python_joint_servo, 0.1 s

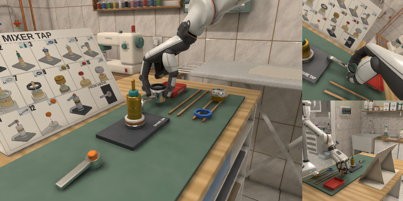R joints -12 14 100 3 35 -17, 681 187 60, -3 10 -99, 97 24 -1, 43, tips 19 33 176, 33 97 178, 8 98 178, -14 61 79, -31 59 72. Torso joints 367. Camera 181 697 296, 68 -65 -35, -69 -72 -2
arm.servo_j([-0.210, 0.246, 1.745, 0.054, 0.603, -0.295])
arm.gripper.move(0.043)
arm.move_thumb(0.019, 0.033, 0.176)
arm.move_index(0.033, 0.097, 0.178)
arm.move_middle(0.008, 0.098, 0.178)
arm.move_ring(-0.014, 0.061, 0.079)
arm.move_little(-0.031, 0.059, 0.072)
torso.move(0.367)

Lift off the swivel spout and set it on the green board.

arm.servo_j([-0.212, 0.255, 1.769, 0.077, 0.561, -0.298])
arm.gripper.move(0.028)
arm.move_thumb(0.022, 0.058, 0.171)
arm.move_index(0.032, 0.085, 0.175)
arm.move_middle(0.008, 0.086, 0.174)
